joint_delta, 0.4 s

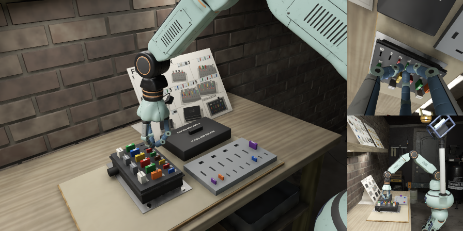R joints -26 41 87 2 43 -154, 506 272 104, 2 8 -100, -100 2 -2, 6, tips 0 -12 145, 8 7 144, -8 7 144. Torso joints 306. Base. Camera -175 546 555, 80 -41 -44, -48 -87 -6

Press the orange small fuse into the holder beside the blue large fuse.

R502401692469398803508t500497501i505501502m495501502 B500500500
